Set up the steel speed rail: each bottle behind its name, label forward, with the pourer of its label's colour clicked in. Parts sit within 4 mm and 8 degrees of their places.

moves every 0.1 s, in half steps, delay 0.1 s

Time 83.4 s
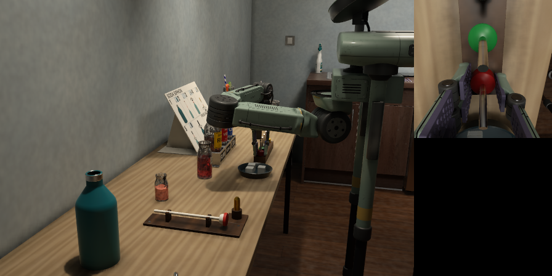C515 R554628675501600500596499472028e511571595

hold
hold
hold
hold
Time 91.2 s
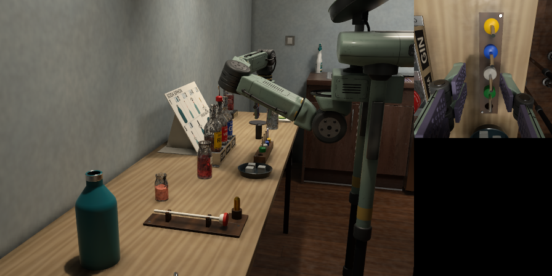C515 R562602711499600500596500472041e522548631

R514534503
R504514500
hold
hold
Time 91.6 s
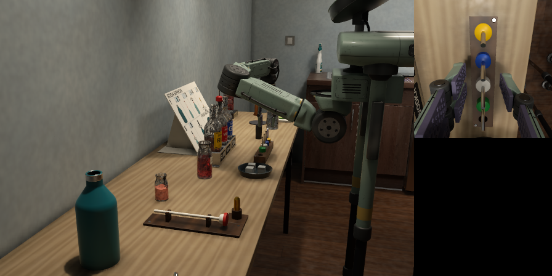C515 R564607711500600500596500472041e522550632

hold
hold
R500498500
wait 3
R500524500
R500550500
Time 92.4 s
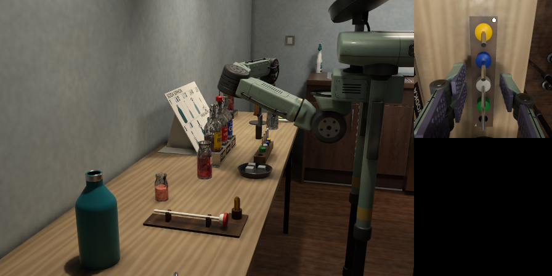C515 R564607711500600500596500472041e522550631

R501576498e489532504
R501584498e489534504
R501576498e491532504
R500556500e494526504
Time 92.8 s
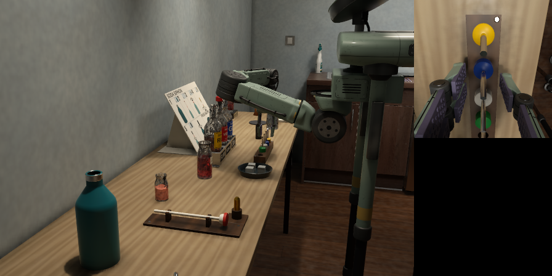C515 R564622711500600500596500472041e520558633

R500530500
R500512500
hold
R501500498500500500460
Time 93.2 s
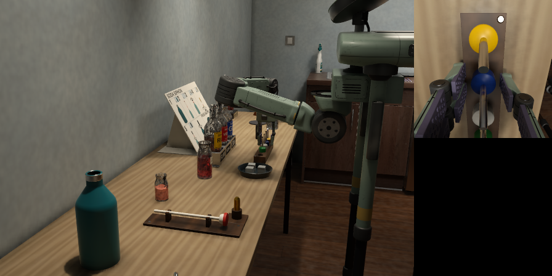C515 R564628711500600500596500472041e519560633

hold
hold
hold
hold
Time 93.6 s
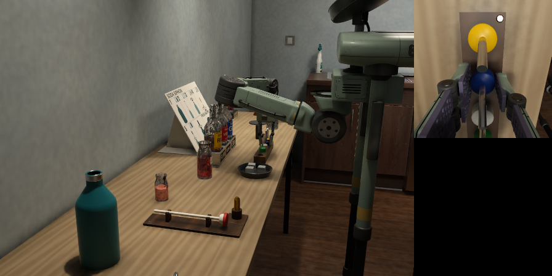C515 R564628711500600500596500472028e519560633

hold
hold
hold
hold
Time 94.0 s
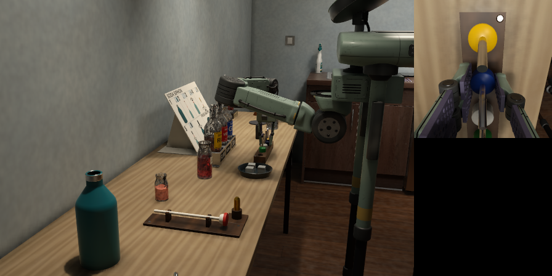C515 R564628711500600500596500472027e519560633

hold
R500478500
R500452500
R497418501e509460491
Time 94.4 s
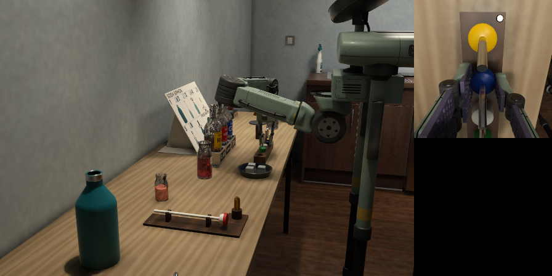C515 R564627711500600500596500472027e519559633

R495396502e513450491
R484382505e514450489
R471382508e515456492
R451388513e516460495
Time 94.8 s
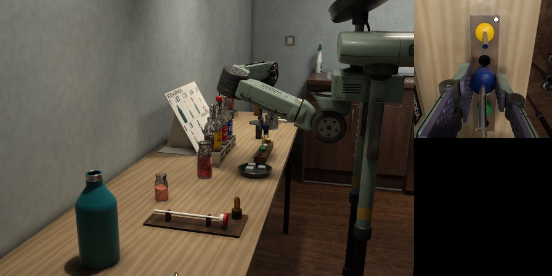C515 R562604712500600501596500472027e522548630

R435394518e516466499
R424400522e516470504
R420406525e519472512
R416414525e522476518
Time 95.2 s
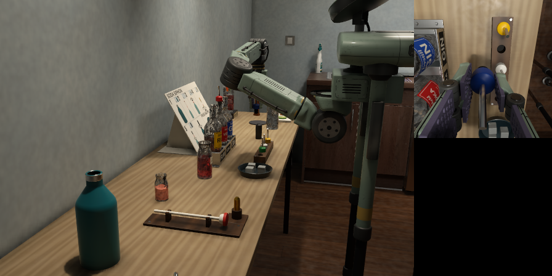C515 R551584715501600500596500472027e525543630

R408420527e525480526
R398442529e523488534
R395464530e520498539
R410488526e516506535
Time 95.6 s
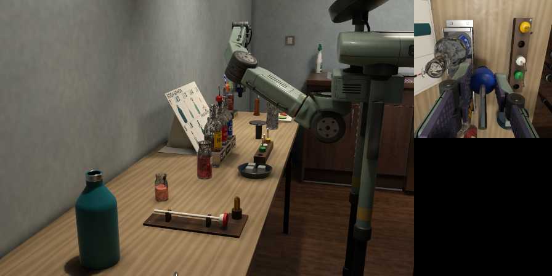C515 R532568720501600500596499472027e529539636

R436502519e511508528
R463506511e504506513
Re501502503
hold
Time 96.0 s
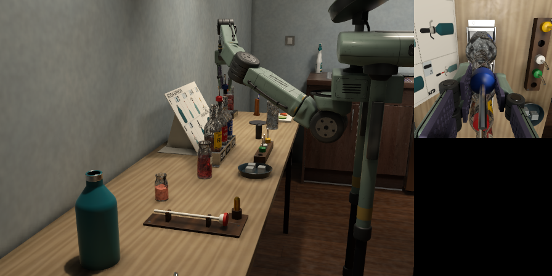C515 R519567724501600500596499472027e532541642

hold
R501508503
R503514504
R501522503
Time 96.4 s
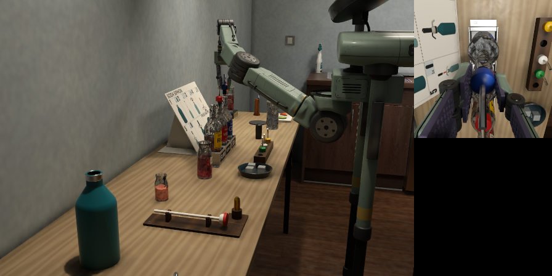C515 R518567724500600500596500472027e532541641

R500526500501500498500
R500530500
R502532501
R501532503498500499500
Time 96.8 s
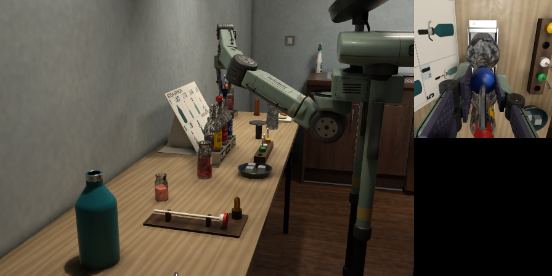C515 R519573724500600501596500472027e529543640

R499532502
R497534501498500499500
R496542503497500496500e492514498
R496544503
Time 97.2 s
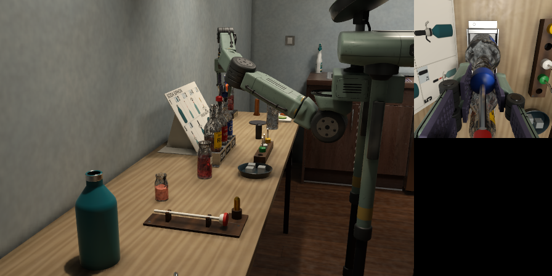C515 R519575724500600501596500472027e528545640

R496540503
R499524502498500499500
R499508502497500501500
R500502500
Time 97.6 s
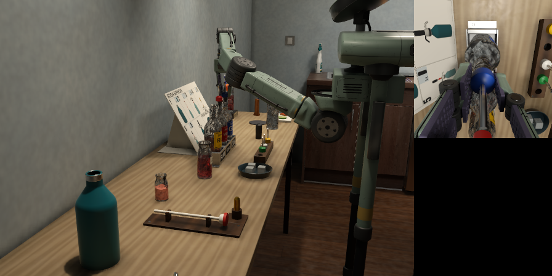C515 R519576724501600501596499472027e528545640

R500498500
R500498500500500500500
hold
hold
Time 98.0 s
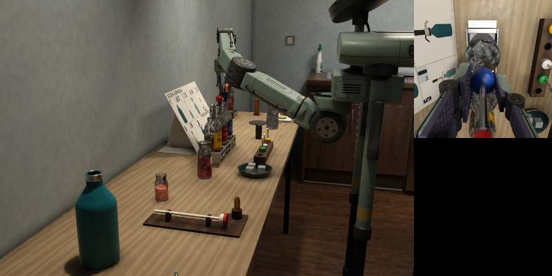C515 R519576725501600500596499472027e528545640

hold
R500498500500500500514
hold
hold
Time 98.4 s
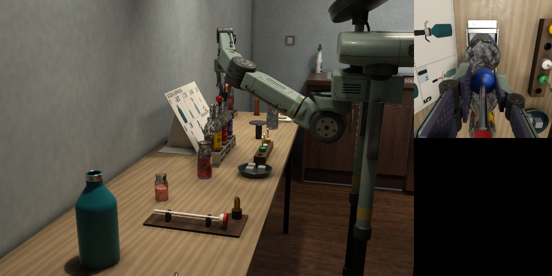C515 R519576725501600500596499472027e528545640

hold
hold
hold
hold
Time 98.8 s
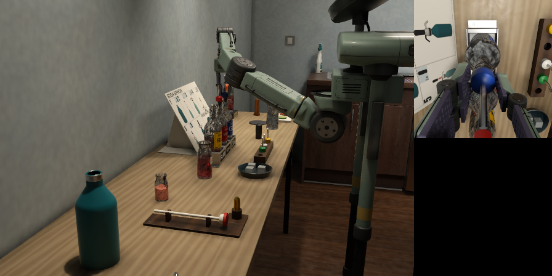C515 R519575725501600500596499472033e529545640

R500500500
hold
hold
R500476500
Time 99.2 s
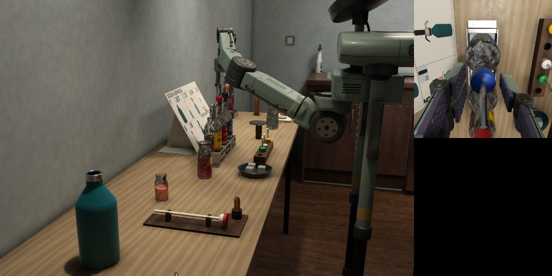C515 R519575725501600500596499472041e529544640

R500450500
R503418499e535462520
R505410498e545456527
R521422499e541462521
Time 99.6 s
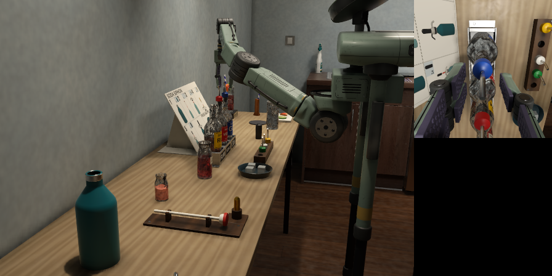C515 R519563724501600500596499472041e532540643

R543450499e528470507
R574486500e505482487
R597516500e490492475
R604550499
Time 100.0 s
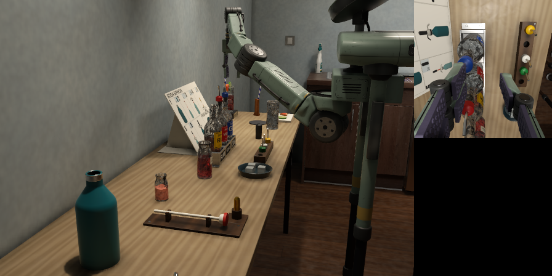C515 R533556724500600500596500472041e537534643

R595580499500500500500
R581602499e469530482
R574612500e471534490
R570614499e474540498
